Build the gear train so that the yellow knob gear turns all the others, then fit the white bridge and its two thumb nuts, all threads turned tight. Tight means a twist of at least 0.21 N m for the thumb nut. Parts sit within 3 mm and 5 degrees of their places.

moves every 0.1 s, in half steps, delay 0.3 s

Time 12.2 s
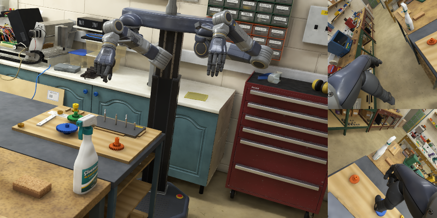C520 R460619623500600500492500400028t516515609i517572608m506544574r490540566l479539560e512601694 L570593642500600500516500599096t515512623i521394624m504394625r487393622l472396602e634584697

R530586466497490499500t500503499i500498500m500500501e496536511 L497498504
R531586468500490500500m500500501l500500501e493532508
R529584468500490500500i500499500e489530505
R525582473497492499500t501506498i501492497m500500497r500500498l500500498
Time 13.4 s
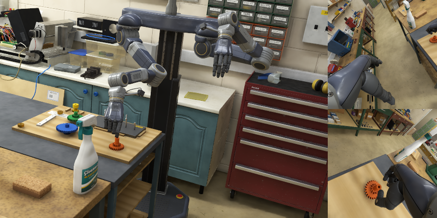C520 R474667607500600500506500400017t517525606i517569607m506544574r490540566l478539560e507621700 L572593642500600500516500599096t515512623i521394624m504394625r487393622l472396602e635585698

hold
L497498504
R497496504 L495496504
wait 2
R497498504
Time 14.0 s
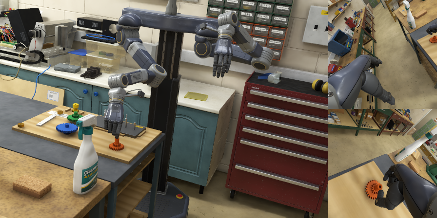C520 R474667607500600500506500400017t517525606i517569607m506544574r490540566l478539560e507621700 L572593642500600500516500599096t515512623i521394624m504394625r487393622l472396602e635585698

hold
R499500503
R498512501502500499500
R497522499
R496526500500502500500e495502498
R497524504
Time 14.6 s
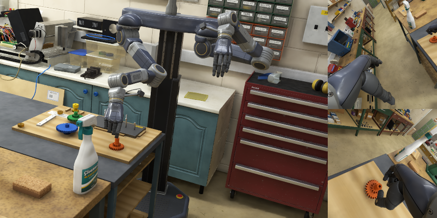C520 R474667607500600500506500400017t517525606i517569607m506544574r490540566l478539560e507621700 L572593642500600500516500599096t515512623i521394624m504394625r487393622l472396602e635585698

R500512504
hold
hold
hold
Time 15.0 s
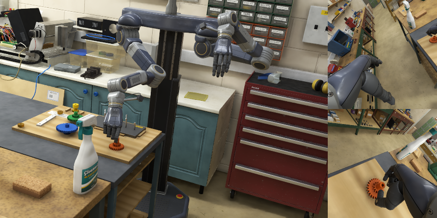C520 R474672607500600500505500400017t517525606i517569607m506544574r490540566l478539560e506622700 L572593642500600500516500599096t515512623i521394624m504394625r487393622l472396602e635584698

Rt500504500i500496500 L497498504
Rt500505500
Ri500495500
Ri500495500
Rt500501500i500495500
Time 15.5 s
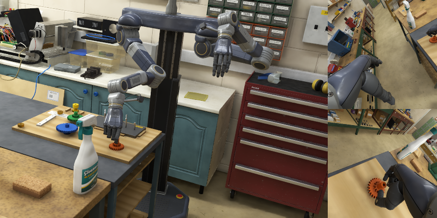C520 R474672607500600500505500400014t517526606i517567608m506544574r490540566l478539560e507622700 L572593642500600500516500599096t515512623i521394624m504394625r487393622l472396602e635584698

Rt500502500i500495500
Rt500503500i500495500
Rt500501500i500499500
Rt501501499i501498498m500500499r500501499l501500499
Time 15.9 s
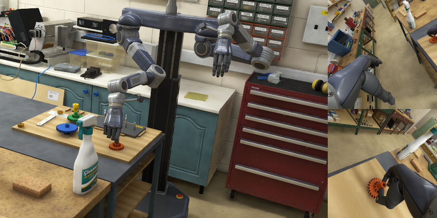C520 R474672607500600500505500400008t517530606i518562608m506544574r490540566l478539560e507622700 L572593642500600500516500599096t515512623i521394624m504394625r487393622l472396602e635584698

Rt501503498i501496497m500500497r500500497l501500497
R498498501t501505498i501494497
R498484501m500500497r500500497l501500497
R499468503t500505498i501493498m500500497r500500497
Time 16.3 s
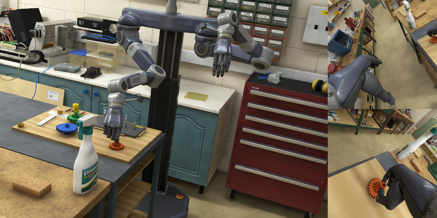C520 R474672607500600500505500400006t518531606i518560607m506544573r490540565l479539558e507622700 L572593642500600500516500599096t515512623i521394624m504394625r487393622l472396602e635584698

R499444503i501493497m500500497r500500497l500500498
R498424505m500500497r500500497l500500498
R500418518m500500497r500500497l500500498e517468494
R501424535e526472503
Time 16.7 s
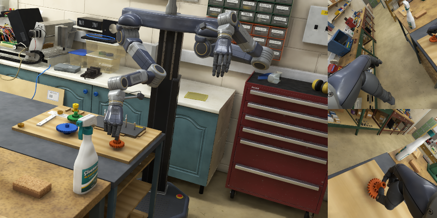C520 R474666607500600500505500400005t518532606i518560608m506544569r491540561l479539555e507620700 L572593642500600500516500599096t515512623i521394624m504394625r487393622l472396602e635584698

R502446565499498498500t500505497m500500497r499501498l500501498e534492526
R505470590497496499500e540512547
R507490603e540526561
R507498607500498500500m500501498r500501499l500501499e534532566
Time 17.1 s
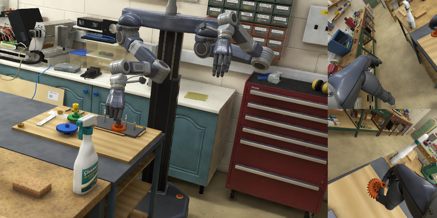C520 R475650614500600499506499400005t518532606i518560608m506544566r490540558l479540553e514615702 L572593642500600500516500599096t515512623i521394624m504394625r487393622l472396602e635585698

R507502607499498498500e530530568
R506502606499498498500e526526569
R505502595500498500500r500502499l500501499e520524566
R505502580500498500500e514520558
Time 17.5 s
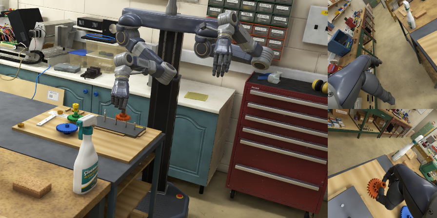C520 R477648637501600497508497400005t518532606i518560608m506545563r490541557l478541551e522622717 L572593642500600500516500599096t515512623i521394624m504394625r487393622l472396602e635585698

R502510550e505516539
R499516521e501512520
R496512506e498506505
Re500502500
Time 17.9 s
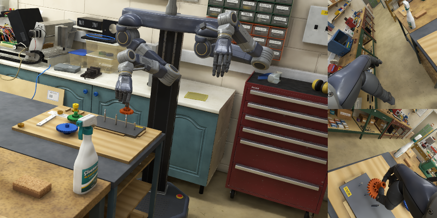C520 R479649654501600496509496400005t518532606i518560608m506545563r490543556l478542551e525626729 L572593642500600500516500599096t515512623i521394624m504394625r487393622l472396602e635584698

hold
hold
R500502504
R500508504
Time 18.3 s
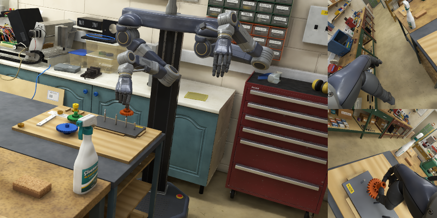C520 R478651654501600497509497400005t518532606i518560608m506545563r490543556l478542551e525627730 L572593642500600500516500599096t515512623i521394624m504394625r487393622l472396602e635584698

R499510503
R498512501
R498516501
R499520503
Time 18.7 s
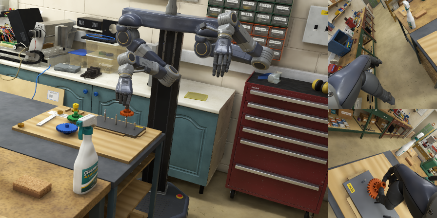C520 R479652655501600497509497400005t518532606i518560608m506545563r490543556l478542551e525628731 L572593642500600500516500599096t515512623i521394624m504394625r487393622l472396602e635584698

R499522503498500501500
R499522503
R499528503
R499534503e497508512
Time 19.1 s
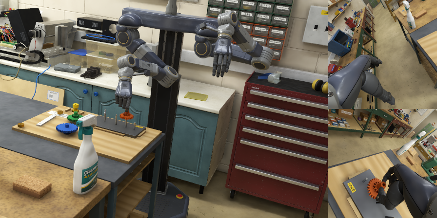C520 R479657654500600496509496400005t518532606i518560608m506545563r490543556l478542551e524630734 L572593642500600500516500599096t515512623i521394624m504394625r487393622l472396602e635584698

R498538501
R499536503
R499528503
R499518503
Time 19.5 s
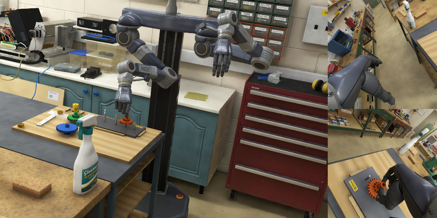C520 R479664654500600496509496400005t518532606i518560608m506545563r490543556l478542551e523633737 L572593642500600500516500599096t515512623i521394624m504394625r487393622l472396602e635584698

R499508503t499505498
hold
hold
Rt500502499i501496498
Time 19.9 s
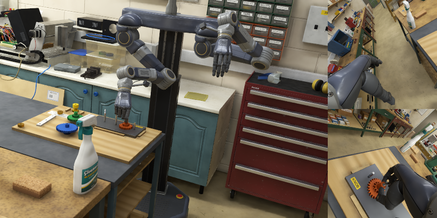C520 R479669654500600496509496400005t518532606i518560608m506545563r490543556l478542551e522635739 L572593642500600500516500599096t515512623i521394624m504394625r487393622l472396602e635584698

Rt501500500i500499500
Rt501498500i500501500
R498498501t500497500i499503500
R498486501t500495501i500504499
R495470504t499492500i499509499m500499503r500499502l500499501
R478454515500504500500t499491499i499513499m500499507r500497503l501497503
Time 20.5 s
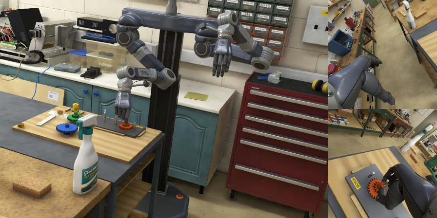C520 R479669654500600496509496400007t518531606i518561609m506545563r490543556l478542551e522635739 L572593642500600500516500599096t515512623i521394624m504394625r487393622l472396602e635584698

R457446527502506499500t499492500i499510500m500498507r500498506l500499504e508482465
R435464540502506499500i499505500m500500506r500499504l500499503
R416488551502508499500m500500505l501499505
R408500557502508499500r500500502
